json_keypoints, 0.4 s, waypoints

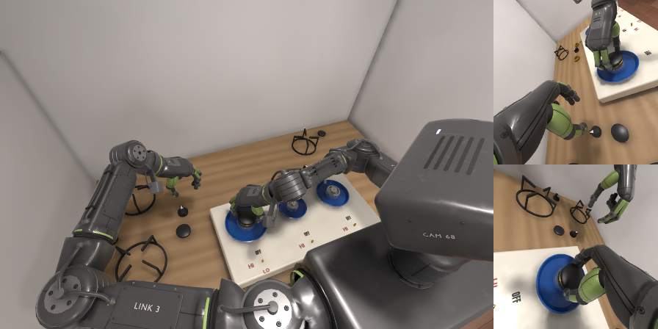R 354 130 115, 1 -1 -100, 71 71 0, 53, tips 16 13 124, 24 81 125, 6 81 125, -10 43 56, -22 42 51. L 472 289 177, 0 -1 -100, -25 97 -1, 47, tips 15 -16 124, 23 -78 126, 6 -78 125, -10 -40 66, -21 -39 60. Base. Camera -8 299 799, 61 -27 -74, -37 -93 3
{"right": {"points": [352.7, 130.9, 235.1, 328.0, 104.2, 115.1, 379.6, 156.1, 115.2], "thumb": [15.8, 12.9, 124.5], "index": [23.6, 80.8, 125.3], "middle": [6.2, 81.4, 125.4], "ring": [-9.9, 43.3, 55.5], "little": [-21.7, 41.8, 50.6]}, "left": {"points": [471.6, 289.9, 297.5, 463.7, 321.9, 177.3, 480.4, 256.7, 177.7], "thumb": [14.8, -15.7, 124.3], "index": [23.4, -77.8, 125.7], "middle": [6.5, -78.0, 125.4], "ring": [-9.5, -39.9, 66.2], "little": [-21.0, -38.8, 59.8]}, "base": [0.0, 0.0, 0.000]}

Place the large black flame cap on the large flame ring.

{"right": {"points": [353.5, 129.7, 231.1, 332.9, 109.5, 111.0, 374.6, 150.8, 111.3], "thumb": [16.1, 27.8, 122.5], "index": [23.4, 73.6, 124.4], "middle": [6.1, 73.2, 123.9], "ring": [-10.0, 43.6, 55.4], "little": [-21.3, 41.8, 50.6]}, "left": {"points": [471.8, 288.8, 296.9, 464.2, 322.0, 177.0, 480.7, 256.2, 176.9], "thumb": [14.8, -14.9, 124.4], "index": [23.3, -78.4, 125.8], "ring": [-9.5, -39.8, 66.2], "little": [-20.8, -38.8, 59.8]}, "base": [0.4, 0.1, -0.001]}
